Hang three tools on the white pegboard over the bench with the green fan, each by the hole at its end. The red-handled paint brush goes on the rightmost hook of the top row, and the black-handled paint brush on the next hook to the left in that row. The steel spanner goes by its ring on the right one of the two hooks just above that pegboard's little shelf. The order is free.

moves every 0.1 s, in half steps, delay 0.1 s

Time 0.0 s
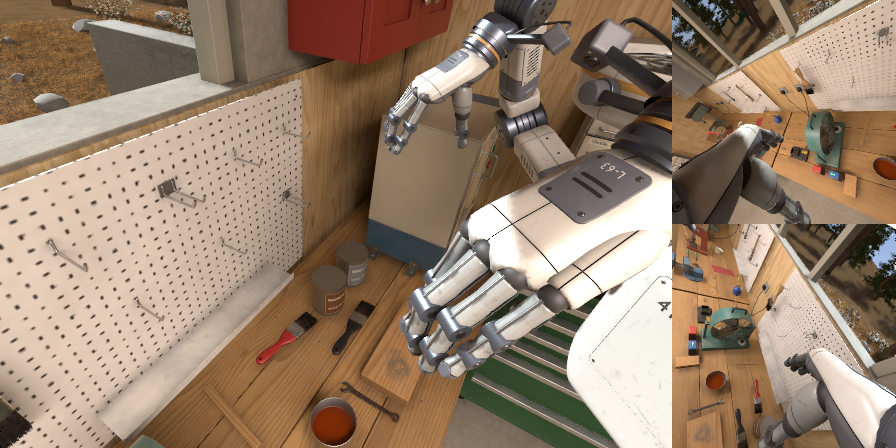C538 R538561384500600500403500477096t515488623i521606624m504606625r487607622l472604602e592564420 L529553293500600501597500523096t515512623i521394624m504394625r487393622l472396602e582525240

hold
Rm500498500
Ri498500500m500481499r500489501l500498501
Ri496500500m500456485r500458494l502476507
Ri495500500m502445462r502437467l506446496
Rm502459456r503450448l507439468
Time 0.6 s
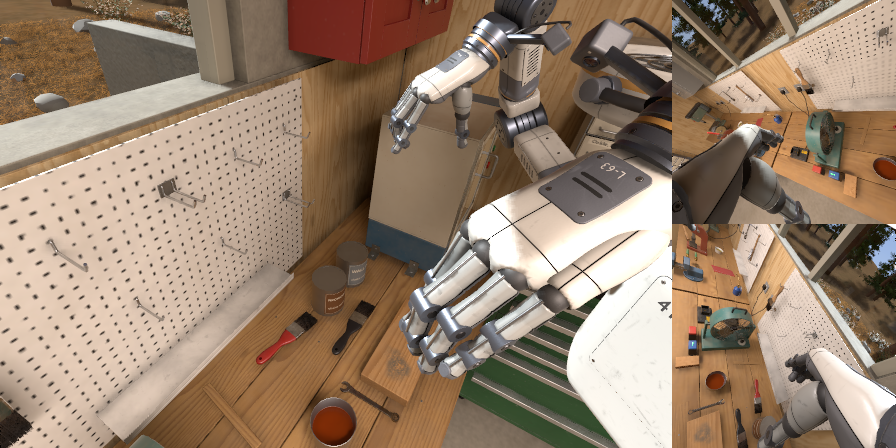C538 R538561384500600501403500477080t515488623i517606624m504561609r488562613l474576609e592564420 L529553293500600501597500523096t515512623i521394624m504394625r487393622l472396602e582525240

Ri498500500m502483469l505462455
Rl501489465
Rm500499494l500500486
Rm500500496r500501495l501500495
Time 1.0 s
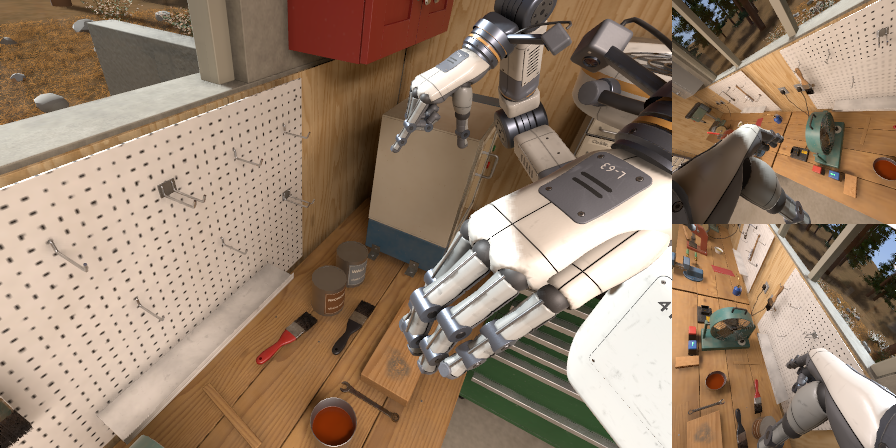C538 R538561384500600501403500477072t515488623i515605624m506544577r490540571l478538563e592564420 L529553293500600501597500523096t515512623i521394624m504394625r487393622l472396602e582525240

R500504500l501501496 L500504500
R500512500l500501497e500512500 L500512500e500512500
R500522500r500500499l500501499e503522500 L500522500e500524500
R500534500e503532500 L500534500e500536500
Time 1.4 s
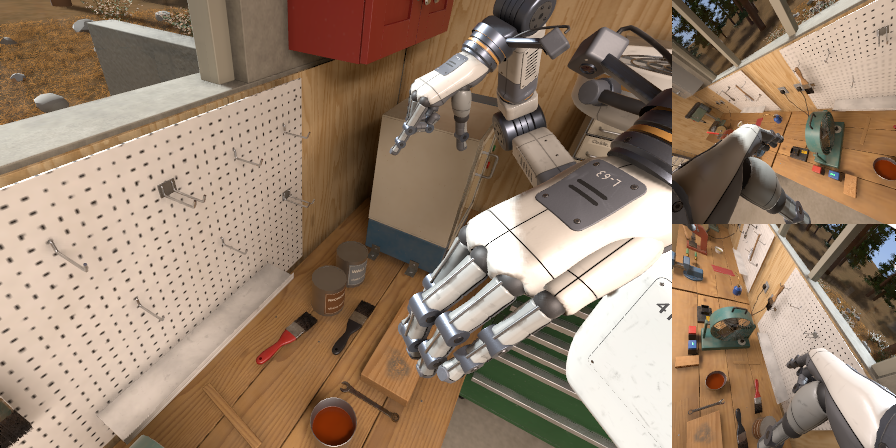C538 R538563384500600501403500477072t515488623i515605624m506544575r490541566l479539560e592566420 L529555293500600501597500524096t515512623i521394624m504394625r487393622l472396602e582527240

R500544500e497546500 L500544500e500542500
R500554500e489558501 L500552500e500546497
R500550500e490556502 L500550500e500544497
R500546500e494550501 L500546500e498544499
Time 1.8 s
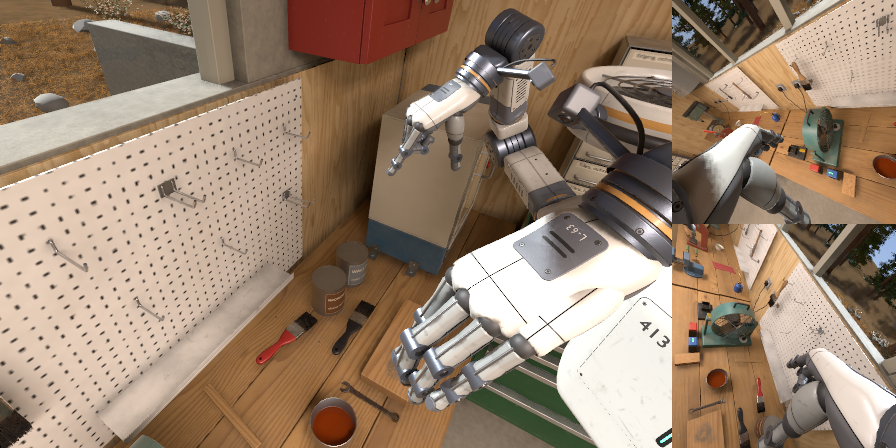C538 R538574384500600500403500477072t515488623i515605624m506544575r490541566l479539560e590578420 L529566293500600501597500523096t515512623i521394624m504394625r487393622l472396602e582537240

R502544501e500544500 L500542500e500544500
R502544501e503542500 L500542500e500544500
R500542500e500542500 L500542500e500542500
R500542500e497544500 L500544500e500542500
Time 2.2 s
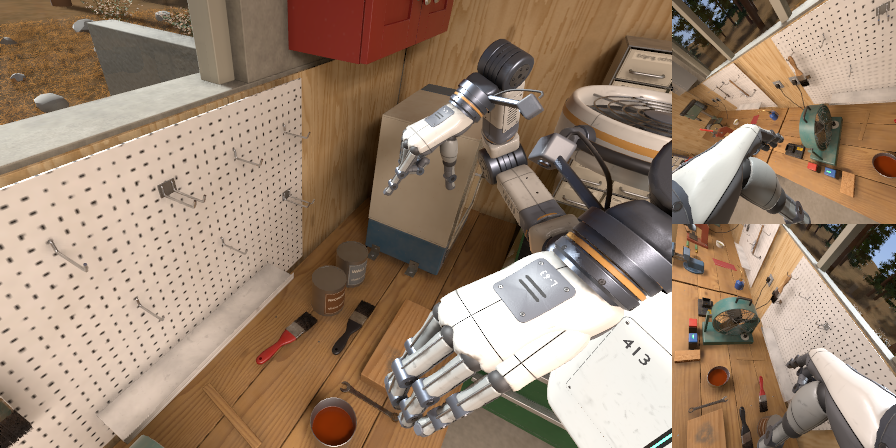C538 R538584384500600500403500477072t515488623i515605624m506544575r490541566l479539560e590587420 L529576293500600501597500523096t515512623i521394624m504394625r487393622l472396602e582546240

R500544500e497544500 L500544500e500542500
R500540500e503538500 L500540500e500542500
R500538500e504536501 L500538500e500540500
R500540500e503538500 L500538500e500540500
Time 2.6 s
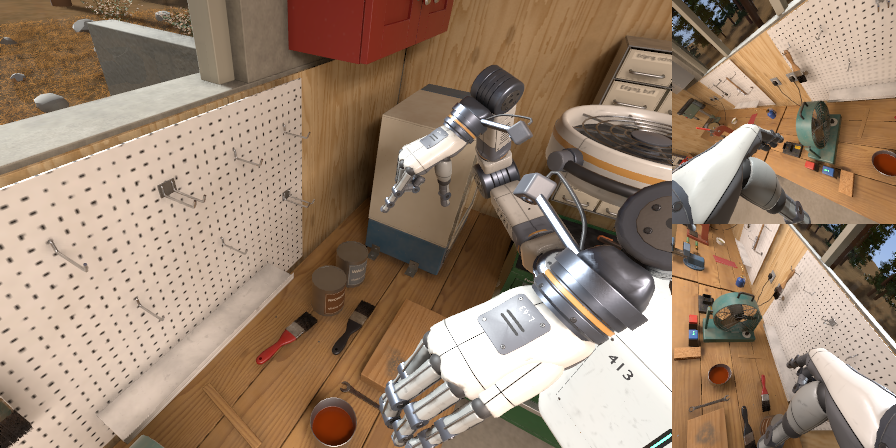C538 R538592384500600501403500477072t515488623i515605624m506544575r490541566l479539560e590596420 L529584293500600501597500524096t515512623i521394624m504394625r487393622l472396602e582555240

R500542500e497542500 L500540500e500540500
R500542500e497542500 L500542500e500540500
R500538500e500538500 L500540500e500540500
R500538500e503536500 L500538500e500540500
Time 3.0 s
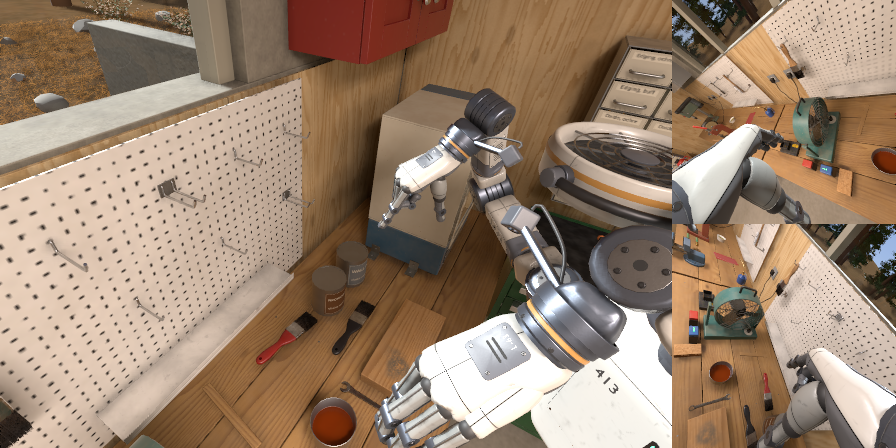C538 R538601384500600500403500477072t515488623i515605624m506544575r490541566l479539560e590605420 L529593293500600501597500523096t515512623i521394624m504394625r487393622l472396602e582564239

R500536500e503536500 L500536500e502540501
R500530500e511526499 L500530500e502538504
R500520500e514514498 L500518500e502528504
L500508500
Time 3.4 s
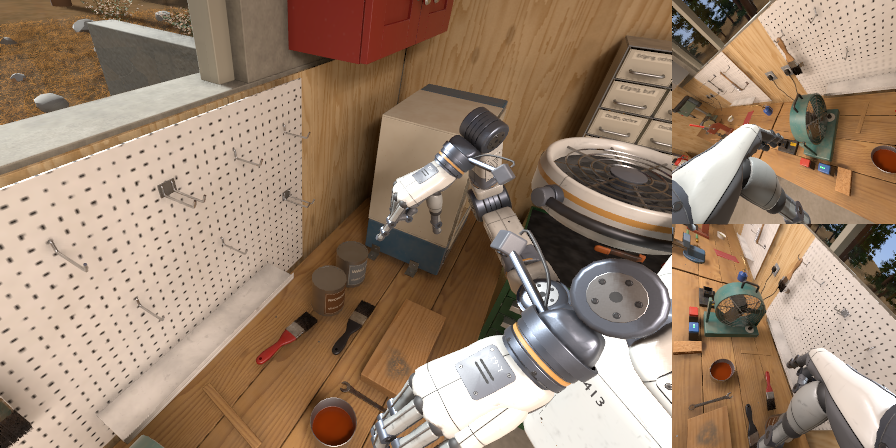C538 R538608384500600501403500477072t515488623i515605624m506544575r490541566l479539560e592610420 L529599293500600501597500523096t515512623i521394624m504394625r487393622l472396602e582572240

hold
hold
L500502500
hold
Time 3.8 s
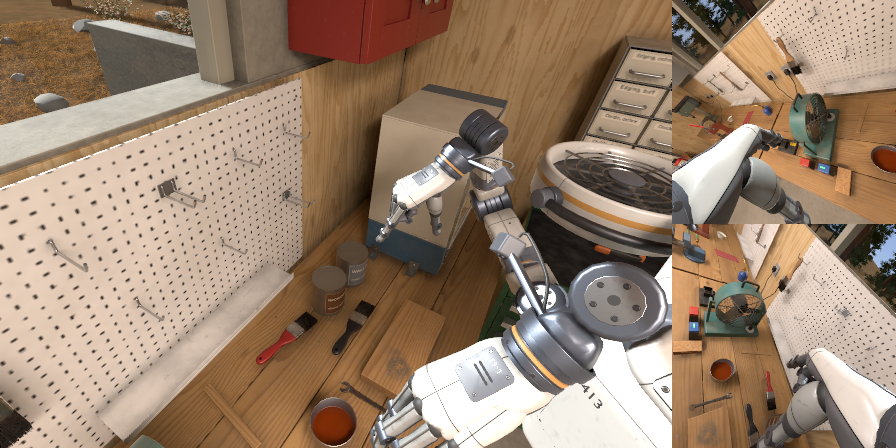C538 R538608384500600501403500477072t515488623i515605624m506544575r490541566l479539560e592610420 L529599293500600501597500523096t515512623i521394624m504394625r487393622l472396602e582572240

hold
R497502500500498500500
R490508497501496498500
R482514493503492500500
R473522489504486498500
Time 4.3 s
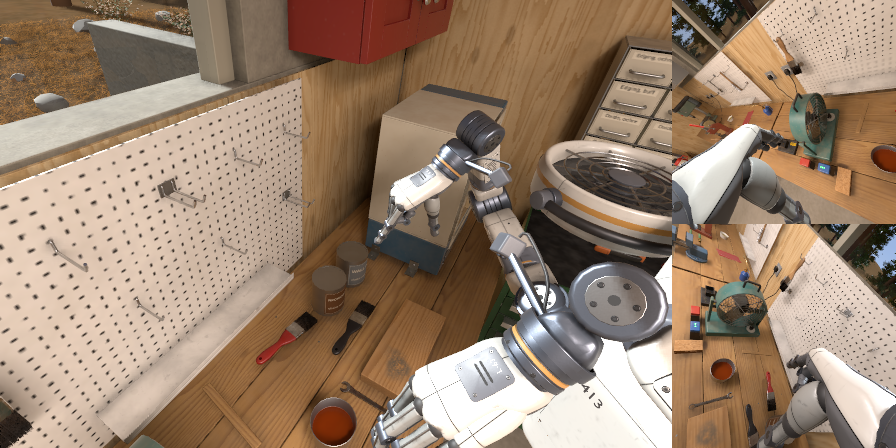C538 R536609383501600502403501474072t515488623i515605624m506544575r490541566l479539560e591611420 L529599293500600501597500523096t515512623i521394624m504394625r487393622l472396602e582572240

R464530484504480498500e466518498
R457540481504476498500e457524496
R452548477504474498500e460530496
R450558473504470498500e457534493
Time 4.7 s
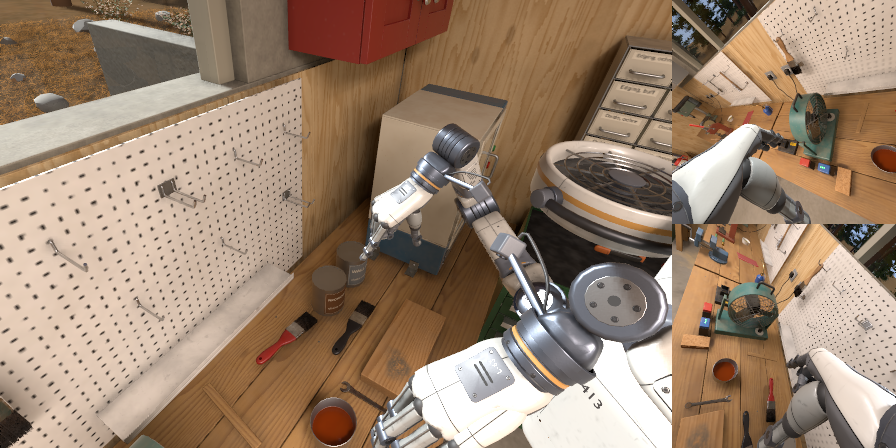C538 R527618379502600505409504458072t515488623i515606624m506544575r490541566l479539560e583615419 L529599293500600501597500524096t515512623i521394624m504394625r487393622l472396602e582572240

R448568472501468498500e452546492
R448580469501468498500e458554489
R451592468498468499500e468562489 Le502502501
R458598469497468500500e479568488
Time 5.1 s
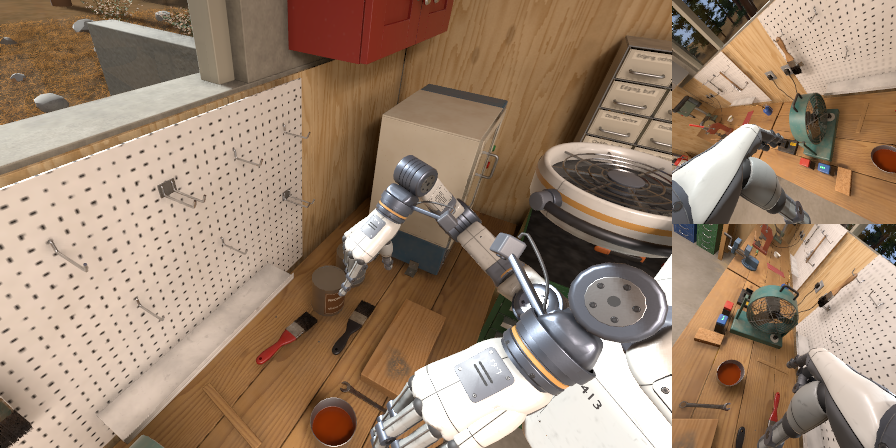C538 R517635372502600506422506437072t515488623i515606624m506544575r490541566l479539560e574626417 L529600293500600501597500523096t515512623i521394624m504394625r487393622l472396602e582572240

R466608473496470499500e484576485
R475612477494474501500e498584483
R483616479493478502500e509582482
R494618482493480502500e522578482
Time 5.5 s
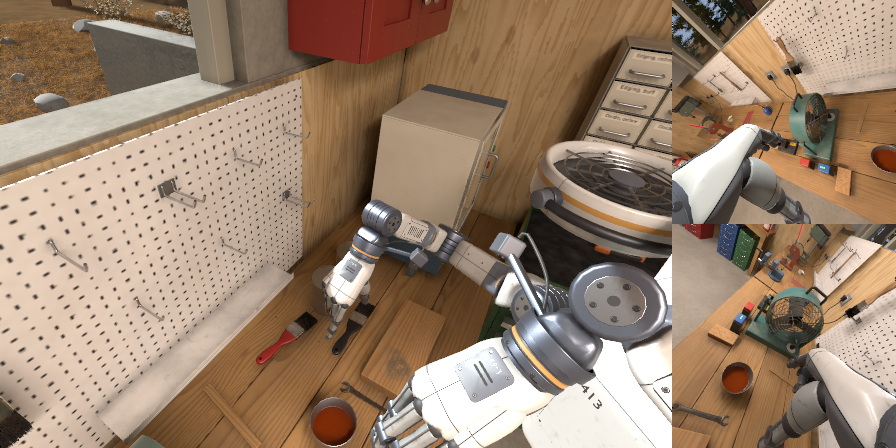C538 R511659367502600502437503423072t515488623i515606624m506544575r490541566l479539560e573643414 L529599293500600501597500523096t515512623i521394624m504394625r487393622l472396602e582572240

R506616487494482501500
R513616493496486502500
R520610498498490503500
R527600501499494502500
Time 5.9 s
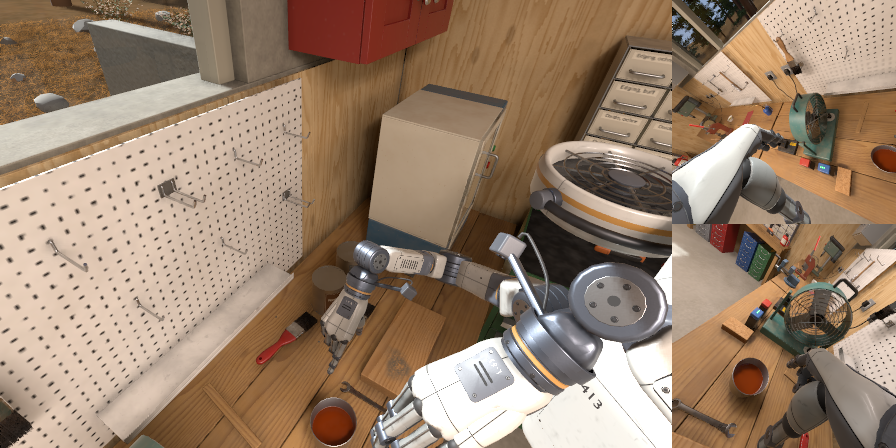C538 R514683365500600499446499416072t515488623i515606624m506544575r490541566l479539560e582658410 L529600293500600501597500523096t515512623i521394624m504394625r487393622l472396602e582572240

R533592506499496502500
R535582508
R534572509502498501500
R531558509503498500500
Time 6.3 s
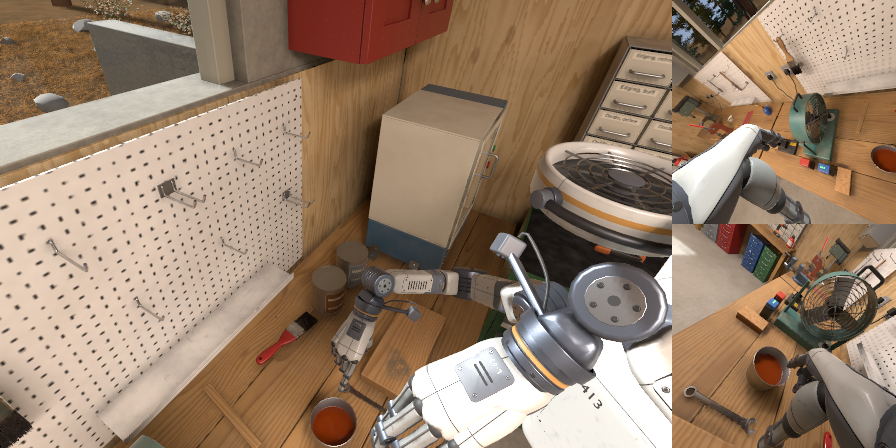C538 R522703367499600499448499415072t515488623i515606624m506544575r490541566l479539560e594666406 L529600293500600501597500523096t515512623i521394624m504394625r487393622l472396602e582572240

R527544508e534516486
R521532506503500500500e526514487
R513520506
hold
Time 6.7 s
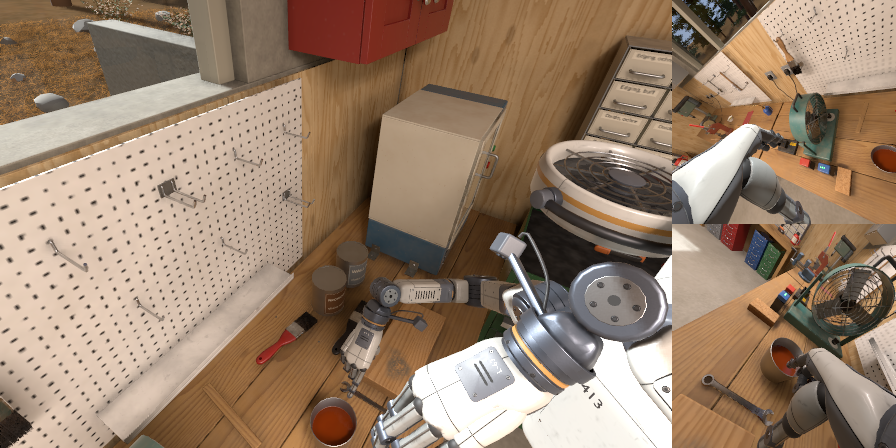C538 R526709368500600500448500415072t515488623i515606624m506544575r490541566l479539560e600668404 L529600293500600501597500523096t515512623i521394624m504394625r487393622l472396602e582572240

hold
R497502500t500502501i500498501
R496506502t500512501i500489501
R492510504i500488501
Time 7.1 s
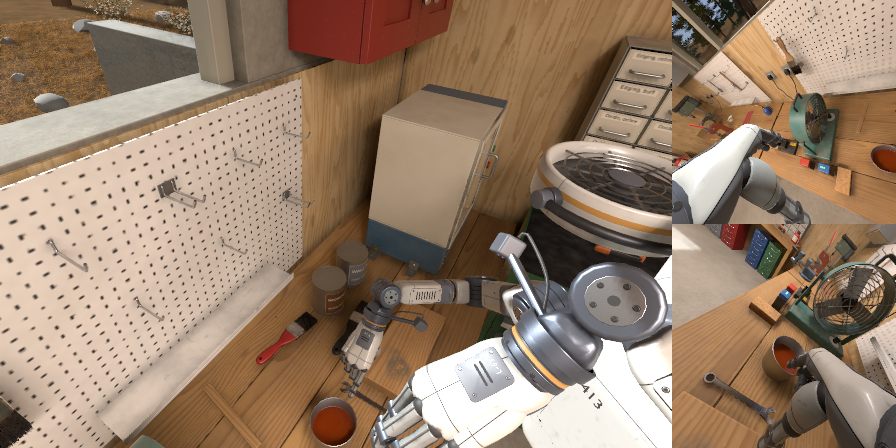C538 R525710369500600500448500415067t515490624i515601625m506544575r490541566l479539560e599669404 L529600293500600501597500524096t515512623i521394624m504394625r487393622l472396602e582572240

R488514506t500513501i500488498
R485518509i500488489
R484520510t500503498i500486483
R481520511t500506493i501489486
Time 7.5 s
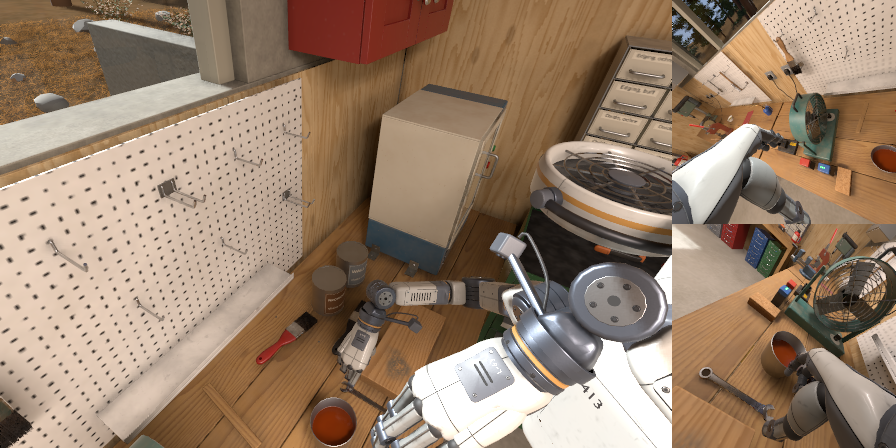C538 R522713370500600500448500415044t515504625i516581615m506544575r490541566l479539560e597669403 L529600293500600501597500523096t515512623i521394624m504394625r487393622l472396602e582572240

R481520511t500510485i501490493
R484520510500500500500t500510483i501490498
R489520507t501510488i502488500
R492518504t501510495i501488500
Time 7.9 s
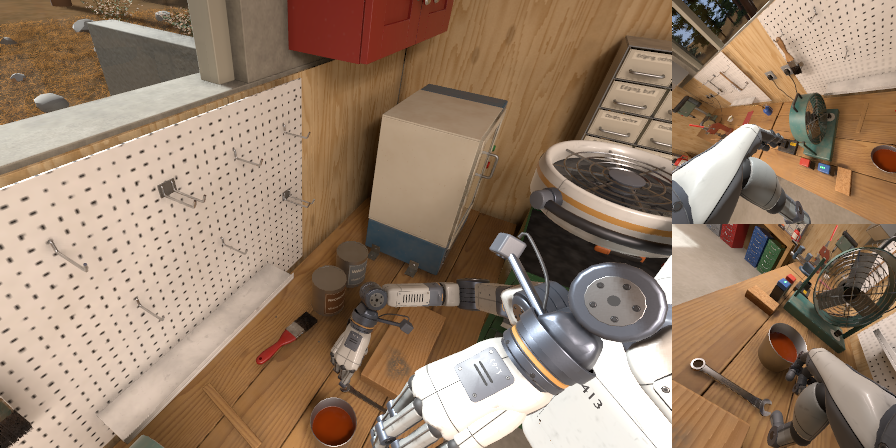C538 R519718372500600500448500415025t516516608i517568608m506544575r490541566l479539560e594670403 L529600293500600501597500523096t515512623i521394624m504394625r487393622l472396602e582572240

R495518503t501511499i501490500
R497518500t501510500
R500518500t501507500
R500518500t501508500
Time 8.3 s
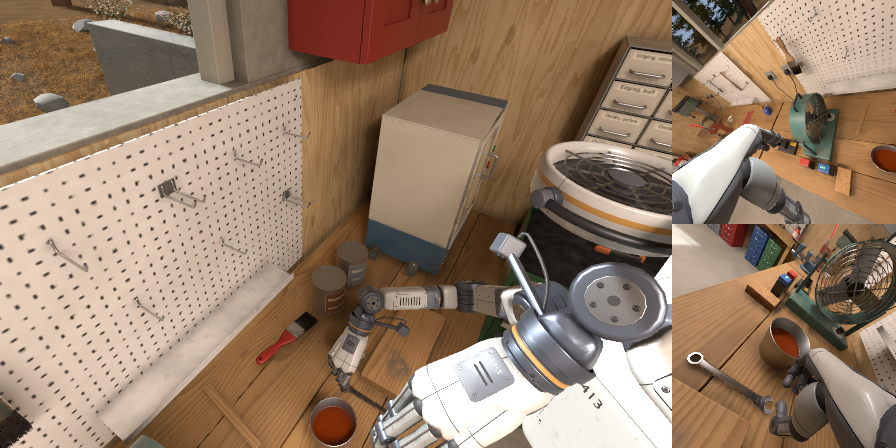C538 R518722373500600500448500415008t517529607i518559608m506544574r490541566l479539560e593671401 L529600293500600501597500523096t515512623i521394624m504394625r487393622l472396602e582572240

R500518500t500506500
R500518500t500500498i501495498m500500499r500500499l500500499
R500518500t500499500i500499500m501500500r500499500l500500499
R500516500t500501500i500499500m500500501
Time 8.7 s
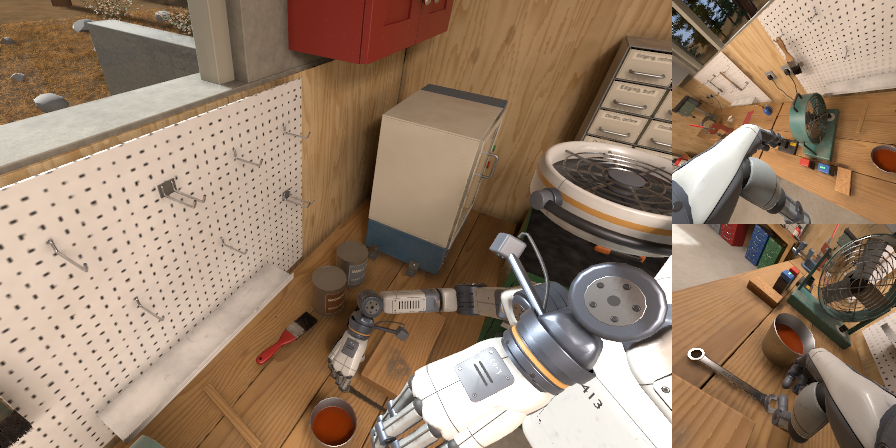C538 R518726373500600500448500415003t517532606i519556607m506543574r490540566l479539559e593672400 L529600293500600501597500523096t515512623i521394624m504394625r487393622l472396602e582572240

R500514500t501507498i501495498m500500499r500500498l500500499
R500510500t500504500i500501500m499500500r500501500l500500501
R500506500t500503499i500498499m500500499r500501500l501500500
Rt499499501i499504501m500500501r500500501l500500501
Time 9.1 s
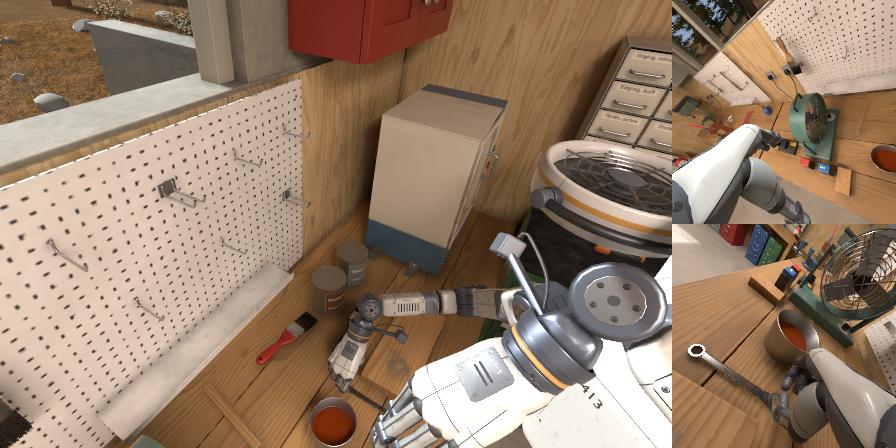C538 R518728373500600500448500415000t518537606i519555607m506543574r490541566l479539559e593673400 L529600293500600501597500523096t515512623i521394624m504394625r487393622l472396602e582572240

hold
Rt500499501
hold
hold
R500504500504500498500
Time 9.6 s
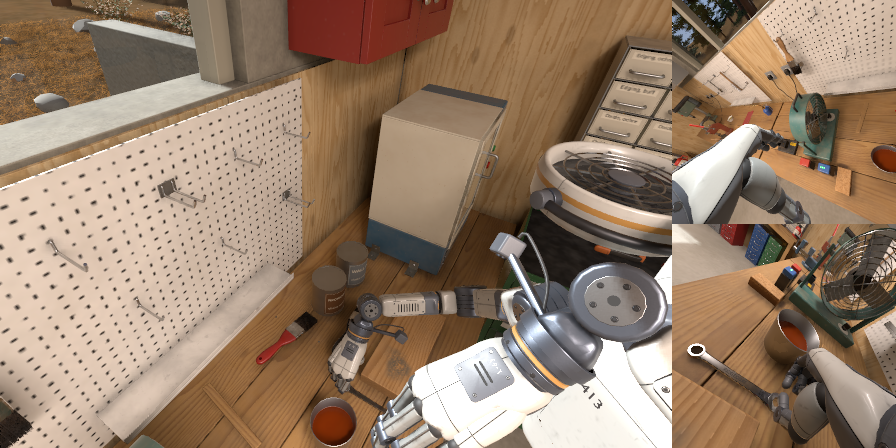C538 R518728373500600500448500415000t518536607i518558607m506543575r490540566l478539560e593673400 L529600293500600501597500523096t515512623i521394624m504394625r487393622l472396602e582572240

R501508498507500495500
R500510497508500493500
R501510498511500493500
R500510500509502495500
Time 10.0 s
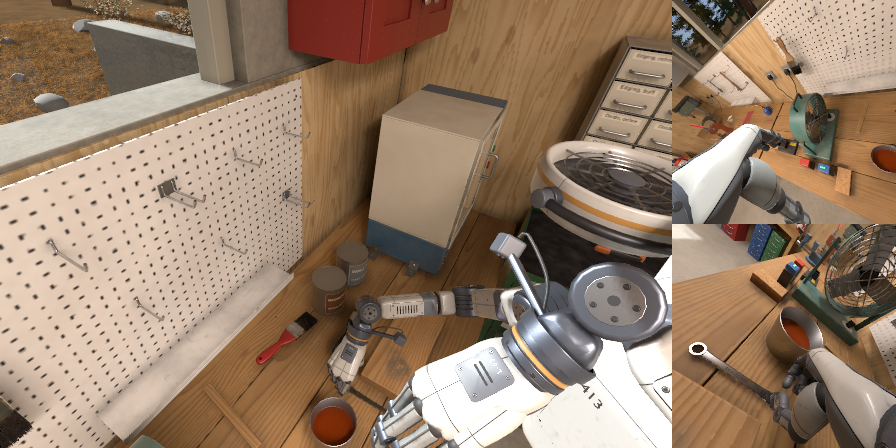C538 R518730373504600505448506415000t518536607i518558607m506543575r490540566l478539560e591673400 L529600293500600501597500523096t515512623i521394624m504394625r487393622l472396602e582572240

R501510498509500495500
R500510497509500495500
R500510497509500495500
R501510498509500495500
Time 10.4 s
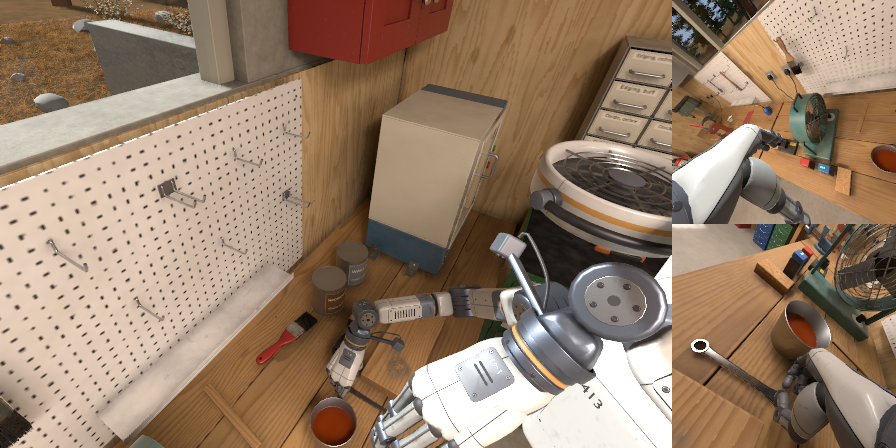C538 R519732372508599513448515416000t518536607i518558607m506543575r490540566l478539560e589673399 L529600293500600501597500523096t515512623i521394624m504394625r487393622l472396602e582572240

R500510500509500495500
R498510499508500493500
R500510497508502493500
R501510498
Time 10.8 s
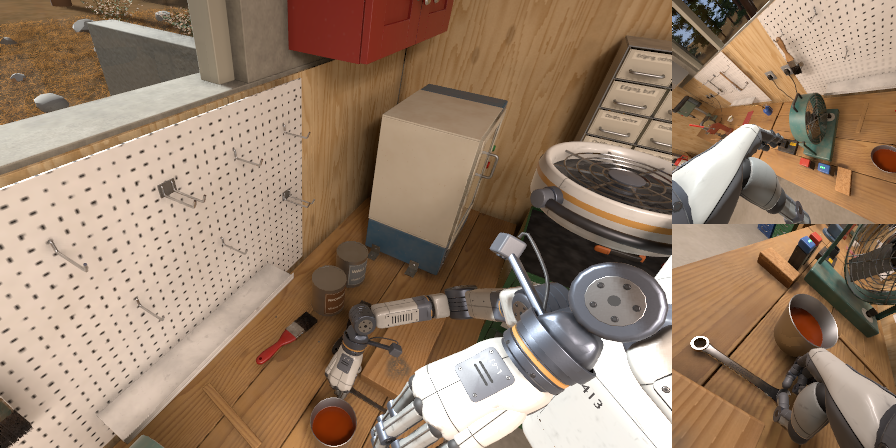C538 R519734373512598519449522417000t518536607i518558607m506543575r490540566l478539560e586673398 L529600293500600501597500523096t515512623i521394624m504394625r487393622l472396602e582572240

R501512498
R500512500
R500510500
R500510500
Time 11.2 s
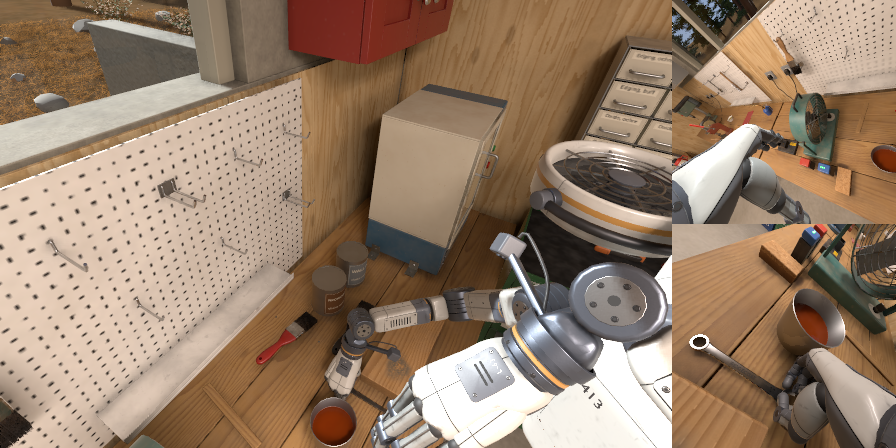C538 R519736372513597520448524418000t518536607i518558607m506543575r490540566l478539560e586674397 L529600293500600501597500523096t515512623i521394624m504394625r487393622l472396602e582572240

R500512500
R500512500i500500501
R502498501
R502498501
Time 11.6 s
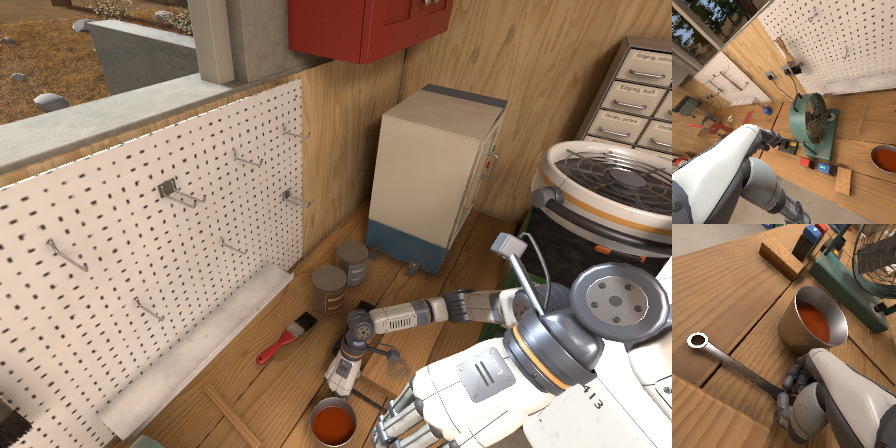C538 R519737372513597520448523418000t518536606i519557606m506543574r490540566l478539560e586674397 L529599293499600501597500523096t515512623i521394624m504394625r487393622l472396602e582572240

hold
hold
hold
hold
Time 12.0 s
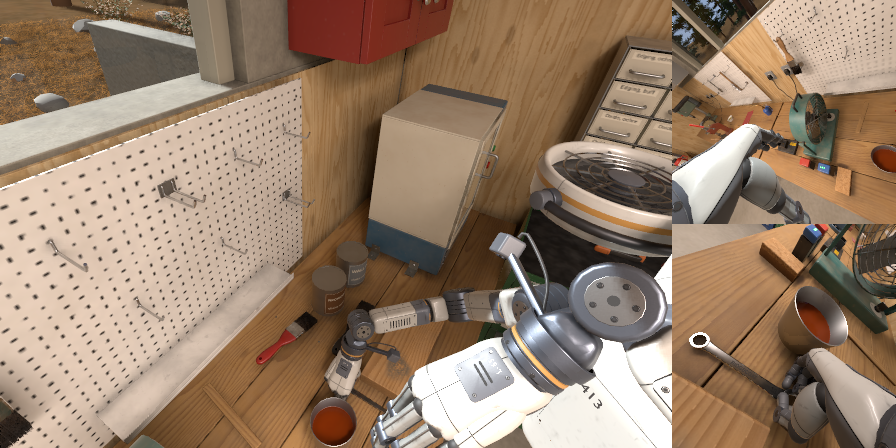C538 R519737372513597520448524418000t518536607i519558608m506543574r490540566l478539560e586674397 L529600293500600501597500524096t515512623i521394624m504394625r487393622l472396602e582572240

hold
R500502500
R499506502
R498506503
R492508507
R483506512
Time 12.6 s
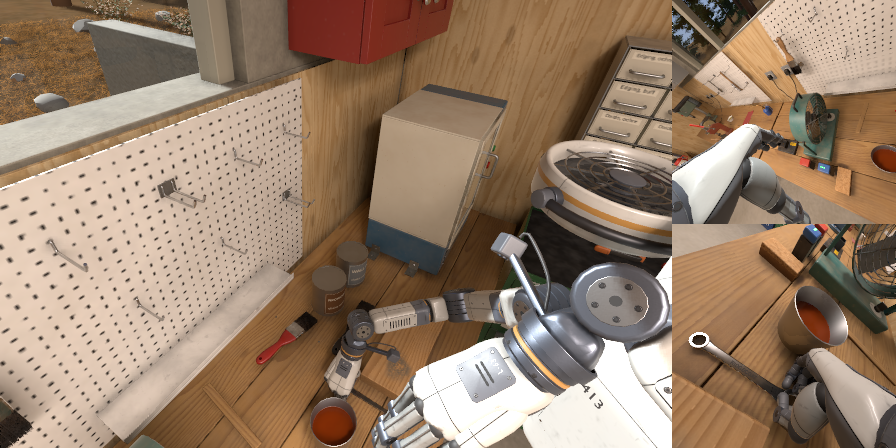C538 R518737373513597519448523418000t518536606i519557608m506543574r490540566l478539560e585674397 L529599293499600501597500523096t515512623i521394624m504394625r487393622l472396602e582572240

R476506517
R472506519
R471506520
R470506522i499501500
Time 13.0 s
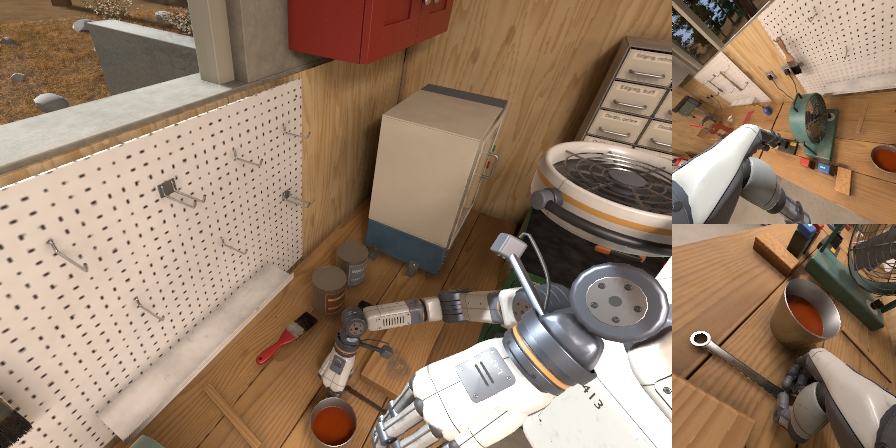C538 R512737376513597519448523417000t518536606i519557608m506543574r490540566l478539560e580673396 L529600293499600501597500523096t515512623i521394624m504394625r487393622l472396602e582572240

R468506523
R468506523t499500501
R471506520
R473506517
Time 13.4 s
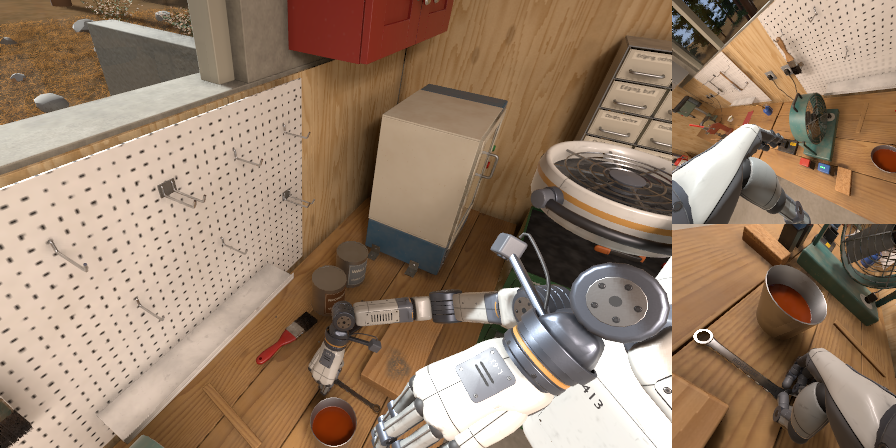C538 R507737380513597519448523418000t518537606i518558607m506543575r490540566l478539560e574672394 L529599293499600501597500524096t515512623i521394624m504394625r487393622l472396602e582572240

R479506514i499501501
R484506510
R492506507
hold
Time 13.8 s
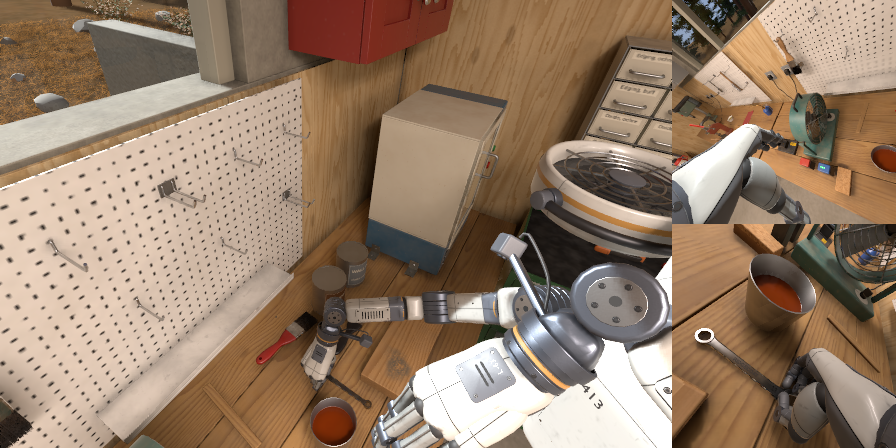C538 R502737382513597520448523418000t517537606i518558608m506543575r490540566l478539560e570671393 L529599293499600501597500524096t515512623i521394624m504394625r487393622l472396602e582572240

R500506503
Rt500499502
hold
R500500500500498500500t499487501i498511500
R500496500496496502500t499484502i498515500
R504492498492496501500t499486501i498511499
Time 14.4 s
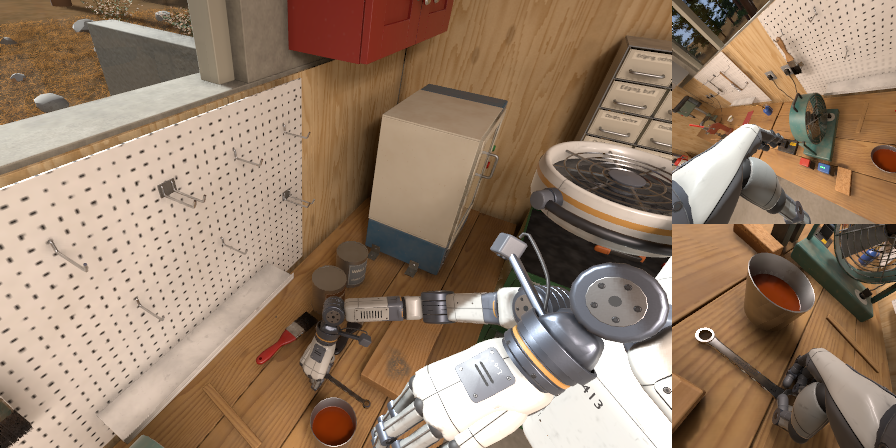C538 R502737382512598519449522417014t517527607i517567608m506543575r490540566l478539560e570671393 L529600293500600501597500523096t515512623i521394624m504394625r487393622l472396602e582572240

R512488494490498502500t500496499
R522486489489500507500t500501499i500499500
R532490485485500509500
R539494483483500509500t500502499
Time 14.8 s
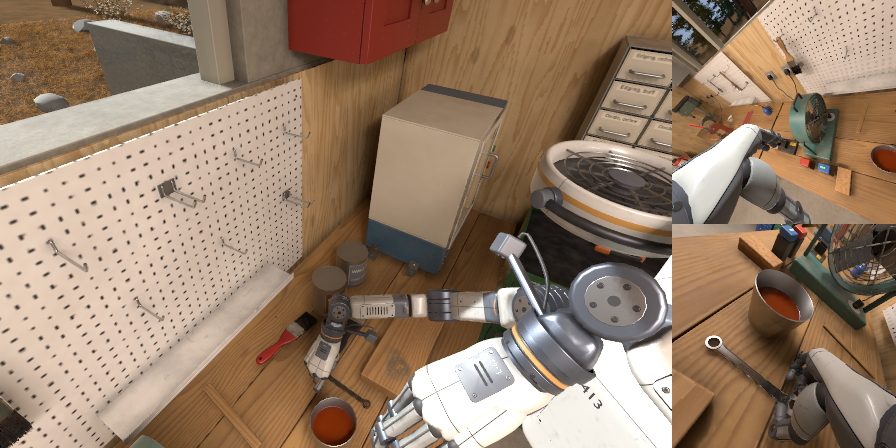C538 R506735380508599510450513415019t516523607i517570608m506543575r490540566l478539560e576672396 L529600293500600501597500523096t515512623i521394624m504394625r487393622l472396602e582572240

R541496481481500511500i500499500
R535496485484500510500
R524498489488500508500
R516500493492500504500
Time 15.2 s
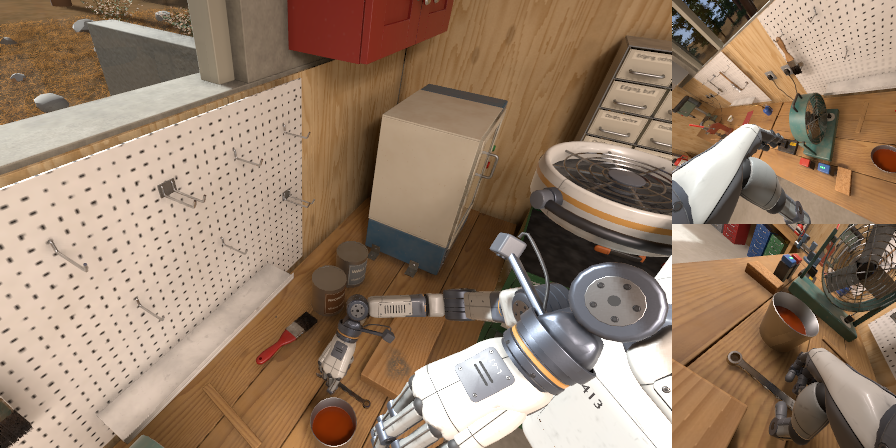C538 R513734376500600499449499414017t517524606i517570608m506543575r490540566l478539560e587674397 L529599293500600501597500523096t515512623i521394624m504394625r487393622l472396602e582572240

hold
hold
hold
R499500502500502500500
R497502500503506500500
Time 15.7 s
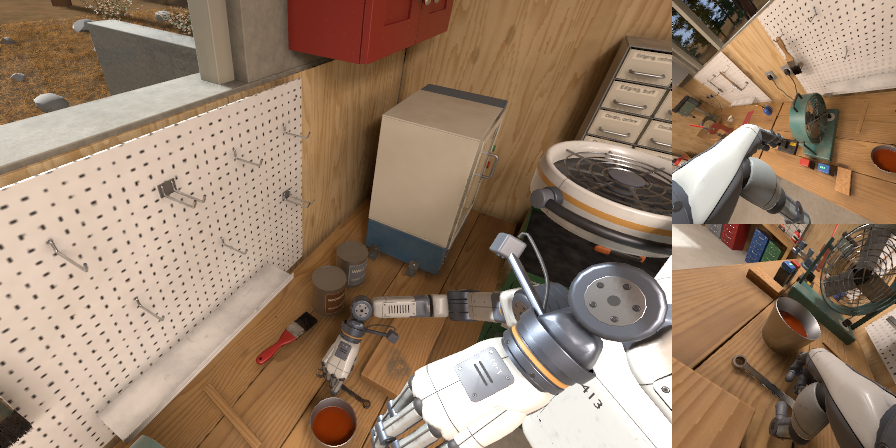C538 R514734376500600497449497414017t517524606i517570608m506543575r490540566l478539560e588674397 L529600293500600501597500523096t515512623i521394624m504394625r487393622l472396602e582572240

R496504499504510501500
R493506499503512500500
R493506499503510500500
R496508499
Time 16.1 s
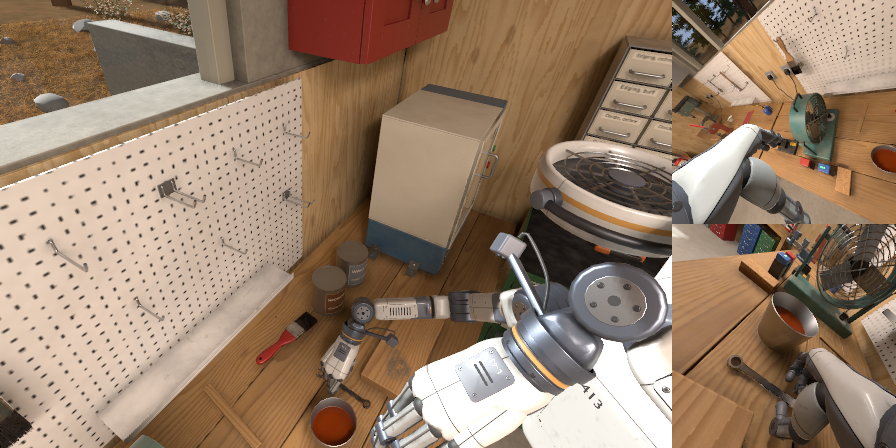C538 R513735376500600500442499418017t517524606i517570608m506543575r490540566l478539560e589675397 L529600293500600501597500523096t515512623i521394624m504394625r487393622l472396602e582572240

R500512500
R500512500
R500512500
R500512500
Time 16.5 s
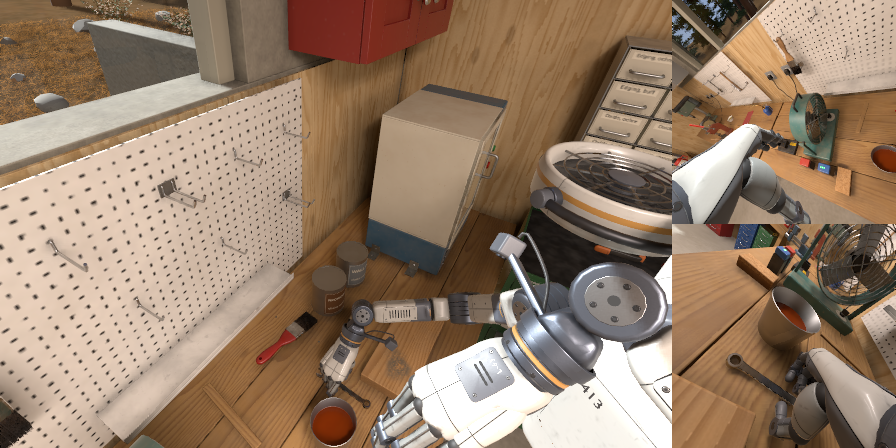C538 R513737376500600500442500419017t517524606i517570608m506543575r490540566l478539560e589676396 L529600293500600501597500523096t515512623i521394624m504394625r487393622l472396602e582572240

R500510500
R500510500
R500512500
R500500500
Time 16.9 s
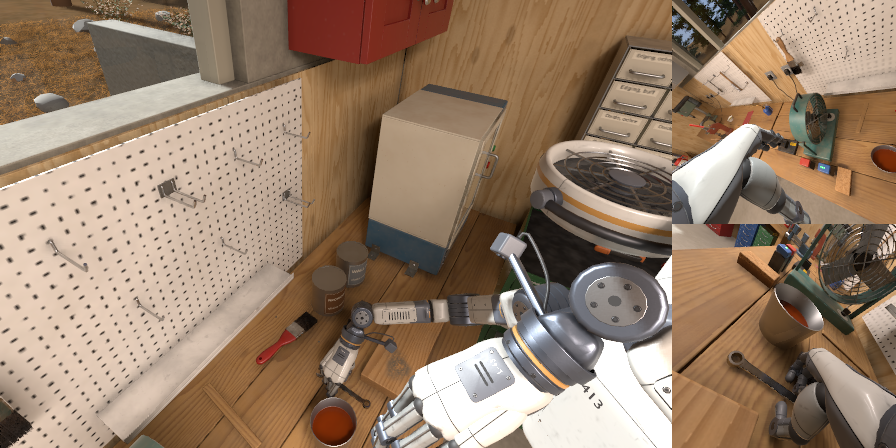C538 R513739376499600500442499419017t517524606i517569607m506543574r490540566l478539560e588676395 L529599293499600501597500523096t515512623i521394624m504394625r487393622l472396602e582572240

hold
Ri500501501
R502500501
hold
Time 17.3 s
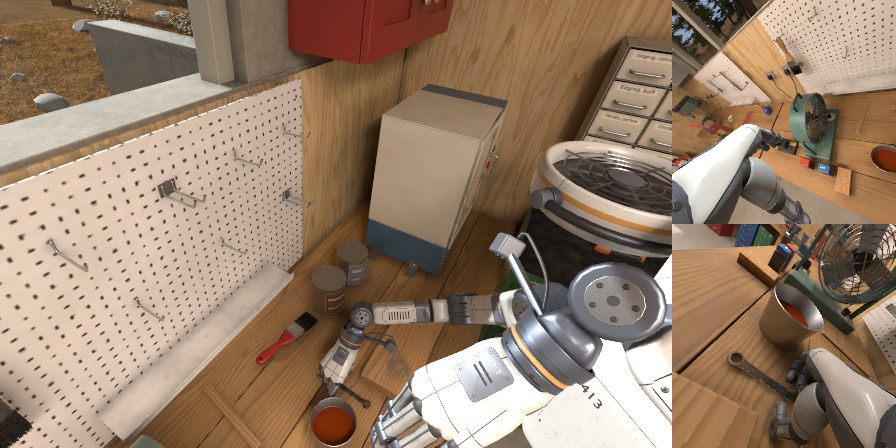C538 R513738376499600500442500419017t517524606i517569608m506543575r490540566l478539560e588676395 L529600293500600501597500523096t515512623i521394624m504394625r487393622l472396602e582572240

hold
Rt501504500i500495500
R500502500501500498500
Rt501504500i501495500
Ri500495500
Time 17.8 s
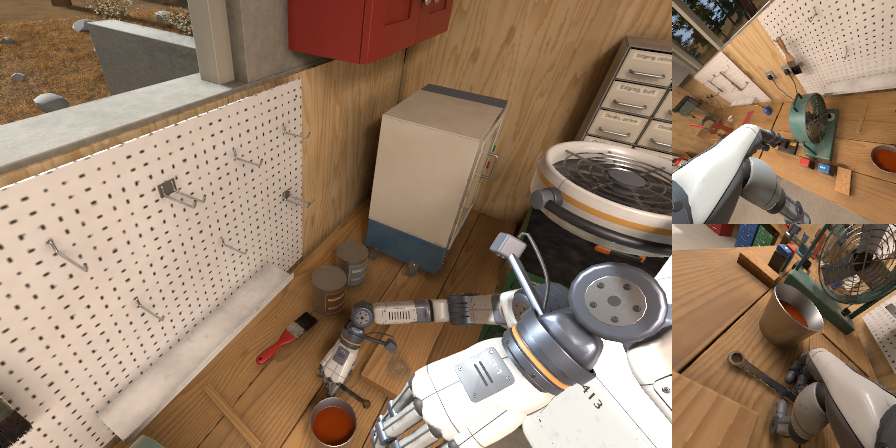C538 R513738376500600500442500419012t517528606i517566608m506543574r490540566l478539560e588676395 L529600293500600501597500523096t515512623i521394624m504394625r487393622l472396602e582572240

Rt500502500i500495500
Rt500502500i501495500
R500500500t500503500i501495500
Rt500503500i500496500
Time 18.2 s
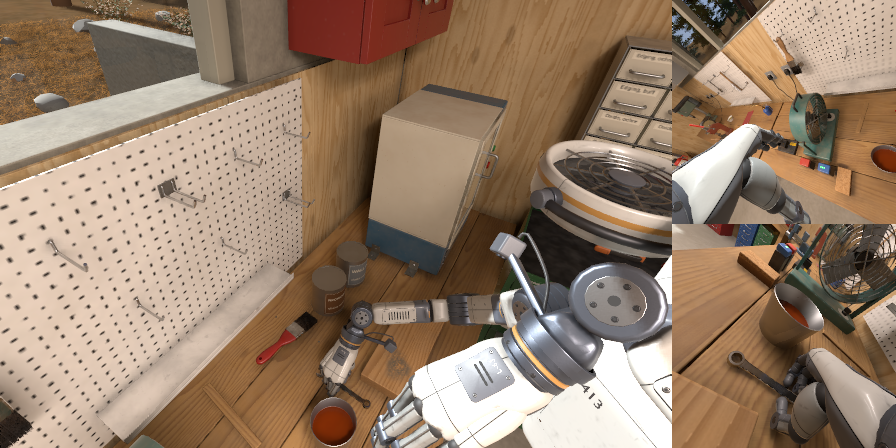C538 R513738376500600500442500419005t518531606i519560607m506543574r490540566l478539560e588676395 L529600293500600501597500523096t515512623i521394624m504394625r487393622l472396602e582572240

Rt500503500i500496500
Rt500501500i500500501
Rt500501499i500498499m500500499r500500499l500500499
R500502500t501502498i501497498m500500497r500500497l501500497
hold
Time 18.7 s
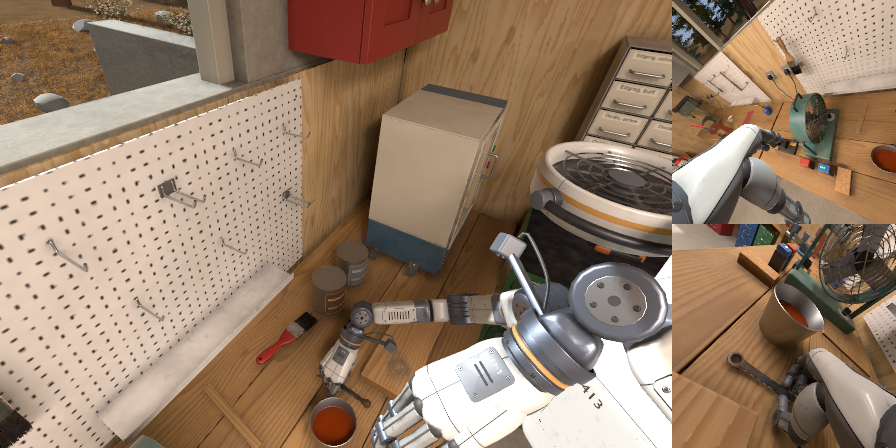C538 R513738376500600500442500419002t518533606i518558607m506543573r490540565l479539558e588676395 L529600293500600501597500523096t515512623i521394624m504394625r487393622l472396602e582572240

R500502500t500503499i501496499m500500497r500500497l501501497
Rm500500497r500500497l500500498
Rm500500497l500500498
R500504500i500496498m500500497r500500497l500500498
